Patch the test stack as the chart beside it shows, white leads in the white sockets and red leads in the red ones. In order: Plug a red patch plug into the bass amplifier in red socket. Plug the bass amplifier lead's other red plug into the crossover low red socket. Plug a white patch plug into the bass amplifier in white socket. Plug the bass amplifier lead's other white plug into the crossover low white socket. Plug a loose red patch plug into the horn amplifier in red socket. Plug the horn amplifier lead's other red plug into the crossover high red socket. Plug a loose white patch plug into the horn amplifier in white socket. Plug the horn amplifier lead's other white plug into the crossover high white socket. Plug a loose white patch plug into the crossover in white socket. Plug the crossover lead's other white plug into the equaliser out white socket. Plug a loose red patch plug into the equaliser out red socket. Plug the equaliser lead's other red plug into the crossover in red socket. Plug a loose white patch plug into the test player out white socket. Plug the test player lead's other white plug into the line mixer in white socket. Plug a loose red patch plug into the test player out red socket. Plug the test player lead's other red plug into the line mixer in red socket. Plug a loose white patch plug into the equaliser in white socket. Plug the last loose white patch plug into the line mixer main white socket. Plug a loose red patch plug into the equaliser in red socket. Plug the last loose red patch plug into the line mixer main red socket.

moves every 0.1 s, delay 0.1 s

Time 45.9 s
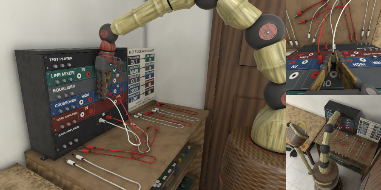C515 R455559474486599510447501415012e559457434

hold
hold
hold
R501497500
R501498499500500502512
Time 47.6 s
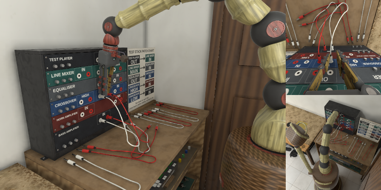C515 R459552466484598510451501413025e566451429

R473543457499487500500
R474551465499487500500
R481556473499487501500
R486557480500487501500
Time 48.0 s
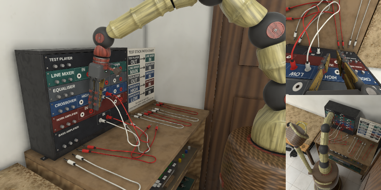C515 R450566449483598507466501406025e558457425

R492551487500489501500
R495543493499493501500
R498530498499496501500
R500521500
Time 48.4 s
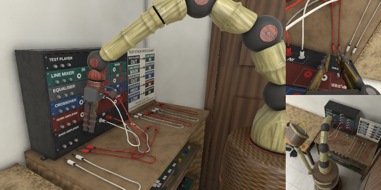C515 R446587442482598504480501402025e548466424

R501509501
hold
hold
hold
